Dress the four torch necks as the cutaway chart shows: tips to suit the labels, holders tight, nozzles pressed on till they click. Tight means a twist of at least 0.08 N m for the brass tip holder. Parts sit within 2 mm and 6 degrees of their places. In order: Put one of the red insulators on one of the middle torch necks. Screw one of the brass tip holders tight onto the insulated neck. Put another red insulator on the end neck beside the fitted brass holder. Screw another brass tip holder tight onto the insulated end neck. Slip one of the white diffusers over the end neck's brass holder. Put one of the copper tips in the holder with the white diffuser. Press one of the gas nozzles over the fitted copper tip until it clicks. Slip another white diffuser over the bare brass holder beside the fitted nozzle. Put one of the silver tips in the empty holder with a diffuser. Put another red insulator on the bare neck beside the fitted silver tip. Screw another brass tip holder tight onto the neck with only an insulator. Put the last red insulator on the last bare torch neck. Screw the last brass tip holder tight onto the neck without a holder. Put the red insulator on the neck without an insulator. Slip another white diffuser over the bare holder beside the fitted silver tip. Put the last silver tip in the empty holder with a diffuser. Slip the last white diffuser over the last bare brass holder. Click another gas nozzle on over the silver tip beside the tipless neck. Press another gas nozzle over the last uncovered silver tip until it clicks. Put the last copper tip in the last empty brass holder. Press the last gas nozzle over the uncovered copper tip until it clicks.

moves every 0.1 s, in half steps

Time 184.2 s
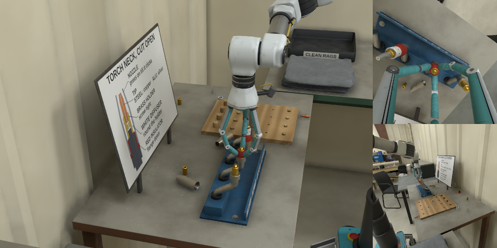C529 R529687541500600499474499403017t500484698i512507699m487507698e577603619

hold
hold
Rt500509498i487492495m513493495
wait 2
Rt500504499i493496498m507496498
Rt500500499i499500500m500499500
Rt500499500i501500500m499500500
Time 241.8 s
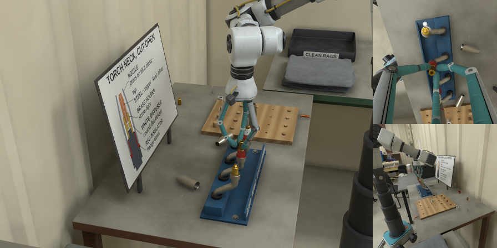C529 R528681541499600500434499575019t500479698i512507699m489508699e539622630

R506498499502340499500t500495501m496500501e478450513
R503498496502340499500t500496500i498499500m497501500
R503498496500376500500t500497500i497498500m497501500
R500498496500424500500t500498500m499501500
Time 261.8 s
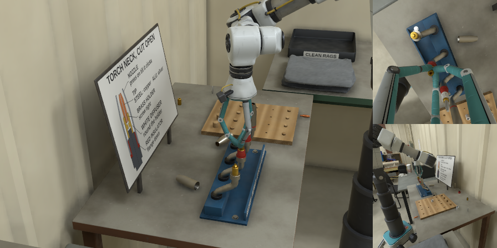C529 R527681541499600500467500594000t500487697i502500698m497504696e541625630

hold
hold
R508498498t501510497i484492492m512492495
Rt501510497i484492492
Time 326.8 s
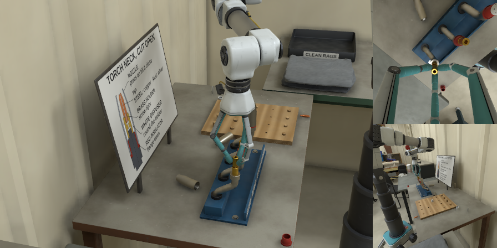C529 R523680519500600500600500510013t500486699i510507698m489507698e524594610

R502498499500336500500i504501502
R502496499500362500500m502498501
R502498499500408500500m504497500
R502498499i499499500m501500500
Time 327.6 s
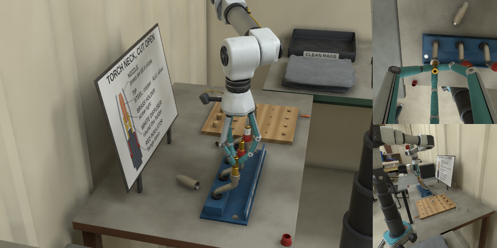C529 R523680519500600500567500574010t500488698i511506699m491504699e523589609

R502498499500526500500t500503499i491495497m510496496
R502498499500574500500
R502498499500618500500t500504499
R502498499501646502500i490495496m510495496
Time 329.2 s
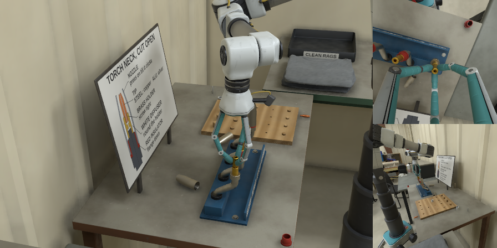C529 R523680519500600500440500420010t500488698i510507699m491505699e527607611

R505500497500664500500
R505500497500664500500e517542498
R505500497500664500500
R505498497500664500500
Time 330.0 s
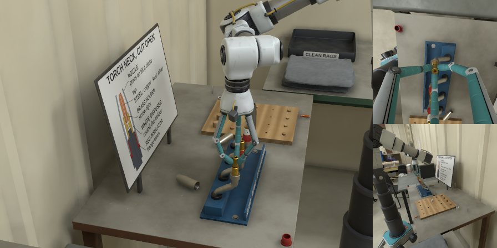C529 R523680519500600500430500571011t500488698i510507699m490505699e534621609

R503498496501534502500t500499500i501500500m499500500
R503498496500456500500t500498500i501501500m499500500
R503498496500392500500i501501499m499500499e481464512
R504498498500356500500
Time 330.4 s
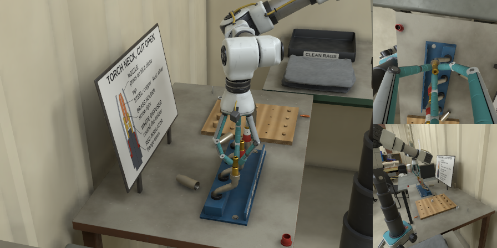C529 R523680519500600500416500555015t500486698i512508699m488506699e534621609

R502498499500342500500t500501500
R502498499500338500500
R502498499499336498500e479450511
R502498499500336500500
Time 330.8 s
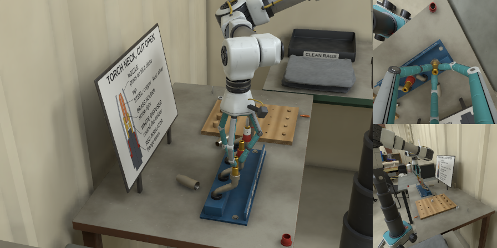C529 R523680519500600500404500471015t500487698i513508699m488506699e530614610

R502498499500336500500
R504498498500334500500
R504498498500334500500e484456504
R504498498502334499500
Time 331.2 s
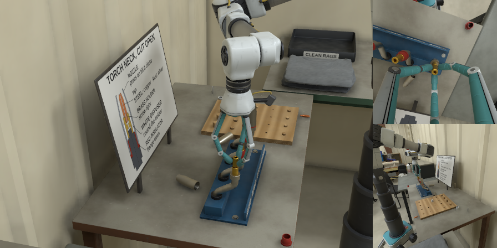C529 R523680519499600500463500407015t500487698i513508699m488506699e527607610

R502498499502336499500m502500500
R504498498502336499500
R501498497500334500500
R504498498499334498500e489458501
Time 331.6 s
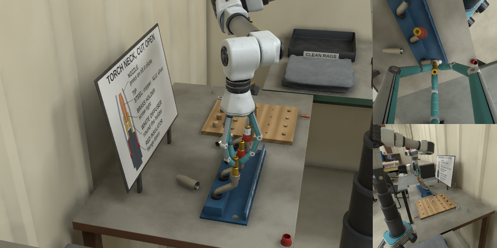C529 R523680519500600500549500413015t500486699i513508699m488506699e525601610

R504498498500334500500
R502498499500336500500t500501499
R504498498500336500500
R504496498500334500500
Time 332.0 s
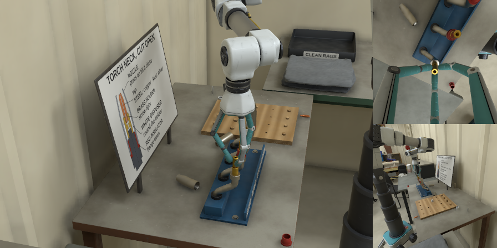C529 R523680519500600500599500483015t500486698i513508699m489506699e524595610

R504498498500334500500
R504496498500334500500m500499500
R502498499500334500500t500496501i498498501m504498500e495468498
R502498499500334500500t500496502
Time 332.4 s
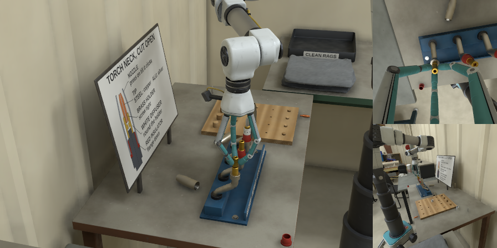C529 R523680519500600500575500567015t500484699i512507699m490505700e523591609

R502498499500362500500i497498500m504498500
R502498499500410500500t500501500m504499499
Rt500506498i493495497m509497497
Rt500510496i488491494m514494494
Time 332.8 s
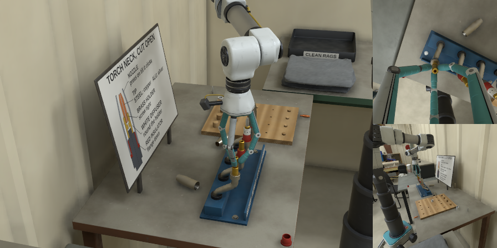C529 R523680519500600500534500594011t500487698i510508699m490503700e522587608

Rt500508497i488491495m515494494
Ri488491495
hold
R501498497500526500500
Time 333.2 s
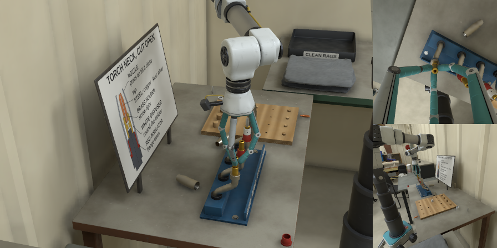C529 R524680519500600500533500594010t500488698i510508699m491502699e522587608

R501498497500574500500
R501498497501620502500
R499498498501648502500e504522507
R499498498501660502500
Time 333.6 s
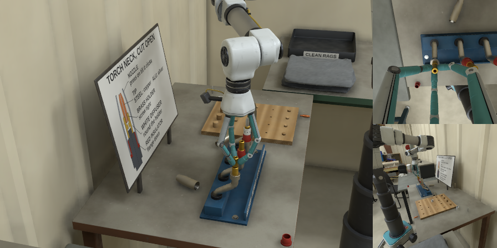C529 R524680519500600500581500559010t500488698i510506699m491503699e523590609

R500498500500664500500
R500498500500666500500i487494495
R500498500500666500500
R503498501501666502500e507528505
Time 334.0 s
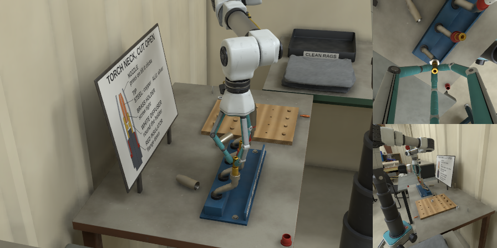C529 R523680519500600500597500474010t500488698i510507699m491503699e524595610

R503498501503664501500
R503498501502664499500
R504498500500666500500m513493494
R505498502500666500500
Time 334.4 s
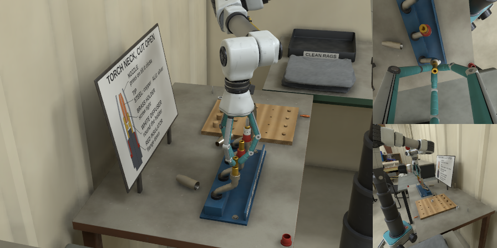C529 R523680519500600500540500409010t500487698i510507699m491503699e525600610

R505498502500666500500e511536504
R504498500500664500500
R506498499500664500500
R506498499500666500500
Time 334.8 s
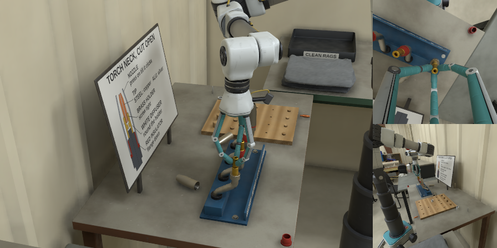C529 R523680519500600500454500411010t500488698i509507699m491503699e527606611

R506498499500666500500e515540499
R505498497500666500500
R507498496500664500500
R507498496500664500500
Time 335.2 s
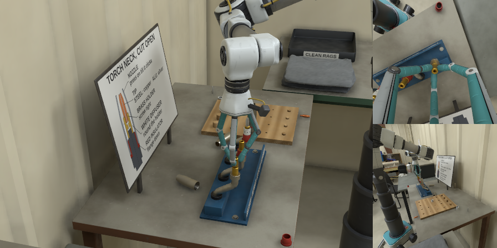C529 R523680519500600500402500480010t500488698i509507699m491503699e529612611

R507498496500664500500e520546495
R505498497500642500500t500503499i494497498m507496497
R504498496500604500500t500499500i500499500m500499500
R504498496500534500500i501500500m499500500
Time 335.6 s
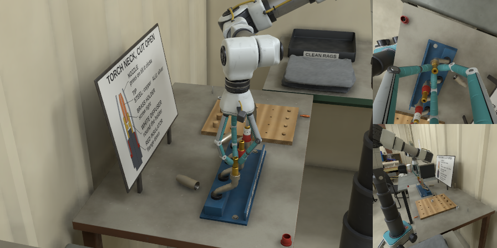C529 R523680519500600500413500549012t500487698i510508699m489504700e532619610

R504498496500456500500t500498500i501501500m499501500
R503498496500392500500t500499500
R504498498500356500500t500501500e479454508
R504498498500342500500t500502500
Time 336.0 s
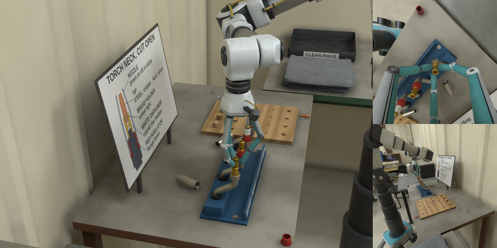C529 R523680519500600500400500499015t500487698i511509699m487504700e531616610

R502498499500338500500t500502500m502500499
R502498499500336500500
R502498499500336500500m503500499e483454506
R502498499500336500500
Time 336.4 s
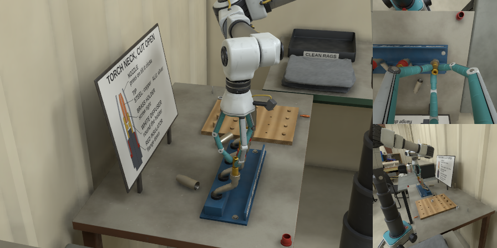C529 R523680519500600500437500422014t500487698i511509699m487504699e528609610

R502498499500334500500
R503498496500334500500m504500500
R503498496500334500500
R504498498500334500500m504500499e488460499
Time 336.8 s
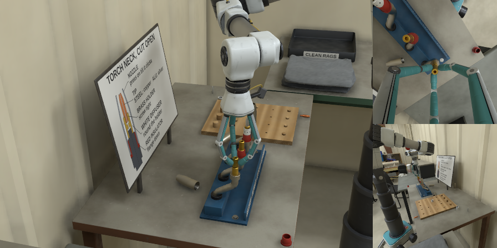C529 R523680519500600500522500402013t500487698i511509699m488504700e526603610

R504498498502336499500
R504498498502336499500
R504498498500336500500t500502500
R504498498500334500500t500502499
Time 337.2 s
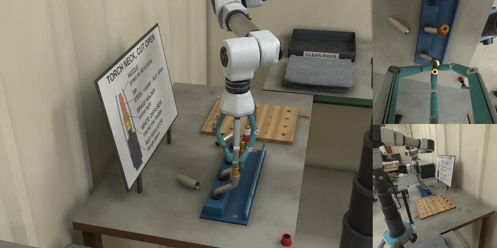C529 R523681519500600500589500455013t500487698i511509699m489504699e524597610

R504498500500334500500e493466499
R504498498500334500500
R504498498500334500500t500502499
R504498500500334500500t500496502i498496500m501503500
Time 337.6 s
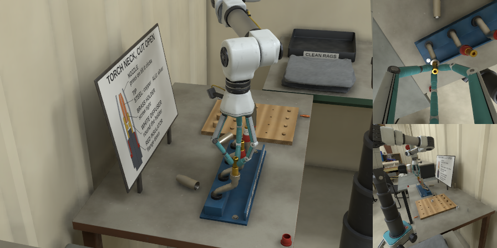C529 R523681519500600500591500542013t500487697i511509699m489504699e523592609

R503496501500336500500t500495502
R502496499500362500500t500497501i500498500m501501500e496472496
R501498497500410500500t500504499i495496498m506496498
R501498497500454500500t500509497i490493495m511493495
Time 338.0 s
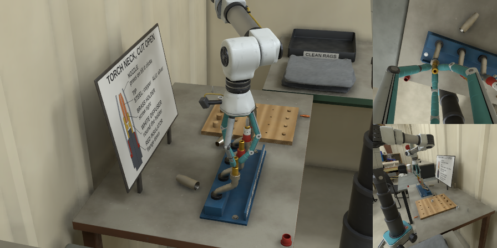C529 R523680519500600500543500590012t500486698i510508699m491505699e522588608

Rt500509497i488491495m513492495
hold
Ri489492495
Rm513494495
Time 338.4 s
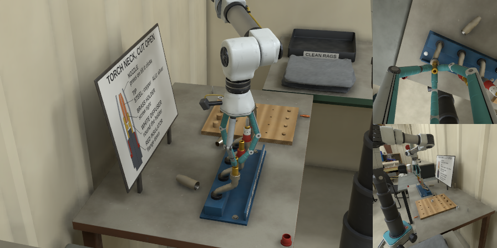C529 R523681519500600500539500592010t500487698i509507699m491504699e522587608

R501496497500526500500
R501498497500574500500
R501498497500620500500
R501498497501648502500
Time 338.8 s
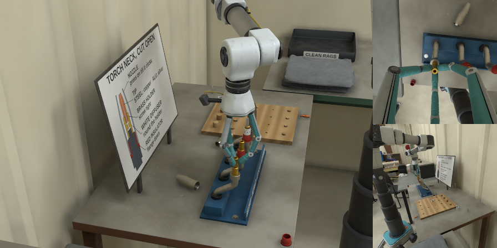C529 R523680519500600500571500570010t500487698i510506699m492505698e523589609

R501498497501660502500e504524509
R502498499501664502500
R502498499501664502500
R502498499500666500500
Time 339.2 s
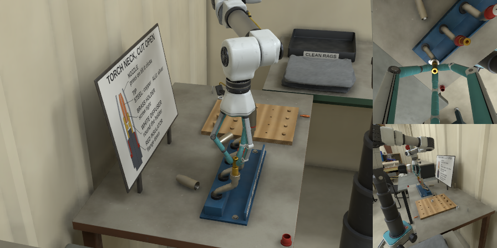C529 R523680519500600500600500501010t500487698i510506699m492505698e523593609

R502498499500666500500
R503498501500666500500i488494495
R503498501500664500500e508530507
R503500501500664500500
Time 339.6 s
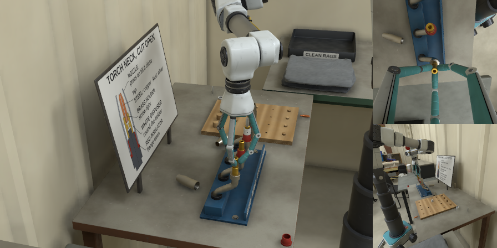C529 R523680519500600500554500416010t500487698i510506699m492505698e525599610

R504498500500664500500
R504500500502666499500
R504498500502666499500
R506500499500666500500e513538500
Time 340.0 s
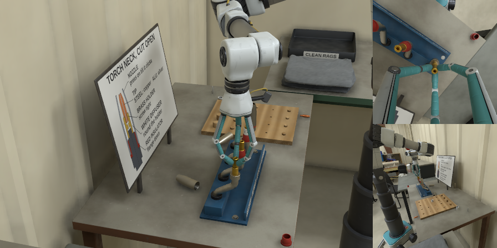C529 R523680519500600500479500402010t500487698i510507699m492505698e526605610

R506498499500666500500
R506498499500664500500
R506500499500664500500
R508500498500664500500i488495496m511492495
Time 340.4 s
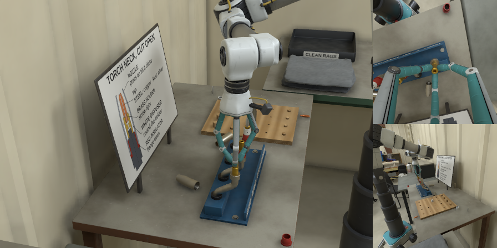C529 R523680519500600500411500455010t500487698i510507699m492505698e529611611

R507500496500666500500e519544497
R507498496500666500500
R504498496500642500500t500503499i494497498m506496498
R504498496500602500500t500499500i500499500m501500500
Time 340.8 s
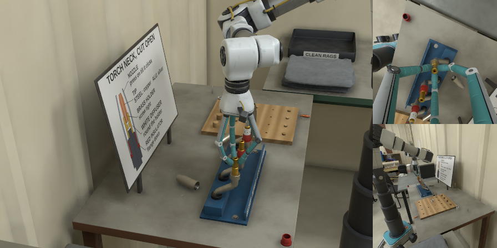C529 R523681519500600500412500547011t500487698i509507699m491505699e532618610

R504498496500534500500i501500500m500501500
R504498496500456500500t500499500i501500500m499500500
R504498496500392500500t500499500e483466506
R504498498500356500500
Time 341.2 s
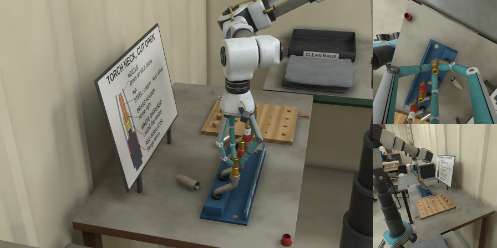C529 R523681519500600500404500527015t500486698i511508699m488506699e532618609

R504498498500342500500t500502500
R502498499500338500500t500502500m503500499e479452508
R502498499500336500500
R501498497500336500500m504500498
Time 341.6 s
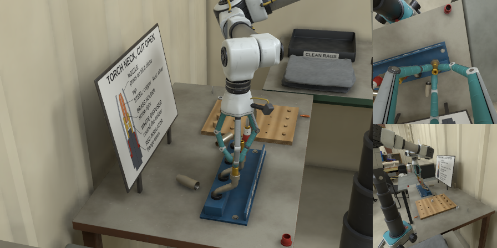C529 R523681519500600500417500444013t500487698i511508699m488506699e529611610

R504498498500334500500
R504498498500334500500m504500499e486456503
R504498498500334500500
R504498498500336500500m505500499
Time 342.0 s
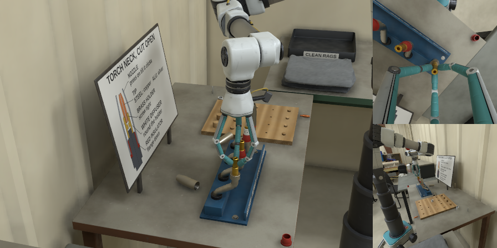C529 R523681519499600500492500400013t500487698i511508699m489506699e526604610

R504498498502336499500
R504498498502334499500
R504498498502334499500t500501500e489460496
R504498498500334500500
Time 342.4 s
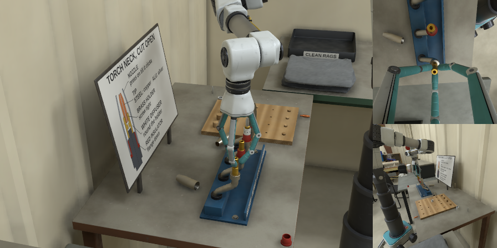C529 R523681519500600500573500432013t500487698i511508699m490506699e525598610

R502498499500336500500t500502499m505499499
R504498498500336500500
R503498501500334500500
R504498498500334500500t500502499
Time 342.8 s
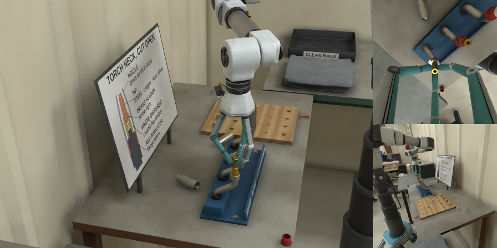C529 R523681519500600500599500514012t500487698i511508699m491506699e523593609

R503498501500334500500e494466496
R502498499500334500500
R502498499500334500500t500500501i497496499m504498499
R502498499500336500500t500503500i491493497m508495497
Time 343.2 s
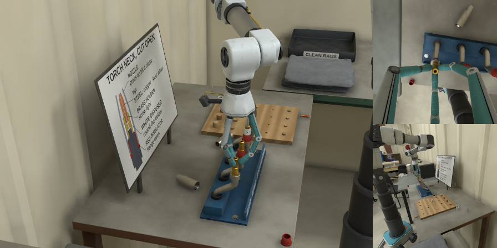C529 R523681519500600500551500586012t500487698i511508699m491505699e523588608

R502498499500362500500t500507498i487490494m512493495
R501498497500410500500i488491495m513494495
R501498497500454500500i489492495m513496495
Ri490491496
